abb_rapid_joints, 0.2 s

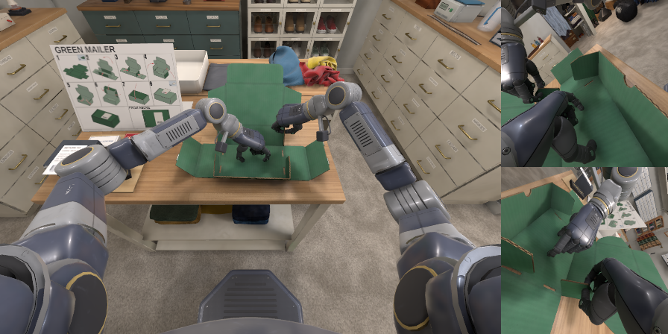R joints 34 60 -57 76 73 -72 -57, 598 -121 68, 30 -1 -95, 22 97 6, 0, tips 16 42 106, 19 55 108, 7 44 63, -10 41 56, -22 41 51. L joints 23 71 -82 70 96 -63 -48, 519 -9 12, 0 -2 -100, -4 100 -2, 41, tips 15 -10 118, 16 -88 121, 7 -44 74, -10 -40 66, -21 -39 60. Torso joints 510. Base. Head 0 54. Camera 105 0 542, 59 0 -81, 0 -100 0
T_ROB_R: MoveAbsJ [34.1,59.8,-56.8,76.1,72.6,-72.4,-56.9], vmax, fine, tool0;
T_ROB_R: g_MoveTo 0.0;
T_ROB_R: Set_thumb [16.1,41.8,105.9];
T_ROB_R: Set_index [18.6,55.5,107.8];
T_ROB_R: Set_middle [6.5,44.4,62.9];
T_ROB_R: Set_ring [-9.8,41.3,56.4];
T_ROB_R: Set_little [-21.9,41.3,51.2];
T_ROB_L: MoveAbsJ [22.8,70.6,-82.3,70.2,96.4,-62.7,-48.3], vmax, fine, tool0;
T_ROB_L: g_MoveTo 41.1;
T_ROB_L: Set_thumb [14.9,-10.0,117.9];
T_ROB_L: Set_index [15.8,-88.5,120.9];
T_ROB_L: Set_middle [6.5,-43.6,74.1];
T_ROB_L: Set_ring [-10.1,-40.3,66.2];
T_ROB_L: Set_little [-21.1,-39.5,59.7];
Set_torso [510.5];
Set_base [0.0,0.0,0.0];
Set_head [0.1,54.1];

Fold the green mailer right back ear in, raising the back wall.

T_ROB_R: MoveAbsJ [38.4,55.2,-58.6,84.6,68.4,-70.2,-56.2], vmax, fine, tool0;
T_ROB_R: g_MoveTo 0.4;
T_ROB_R: Set_thumb [21.8,62.4,90.5];
T_ROB_R: Set_index [23.2,36.1,93.0];
T_ROB_R: Set_middle [6.5,44.5,62.9];
T_ROB_R: Set_ring [-10.3,42.7,55.6];
T_ROB_R: Set_little [-21.7,41.8,51.0];
T_ROB_L: MoveAbsJ [22.5,70.0,-83.2,69.3,95.6,-62.3,-48.3], vmax, fine, tool0;
T_ROB_L: g_MoveTo 38.1;
T_ROB_L: Set_thumb [16.4,-10.5,118.0];
T_ROB_L: Set_index [14.2,-84.0,121.9];
T_ROB_L: Set_ring [-10.2,-40.3,66.1];
T_ROB_L: Set_little [-20.8,-39.5,59.9];
Set_torso [509.6];
Set_base [-0.1,0.2,0.0];
Set_head [-0.1,54.0];
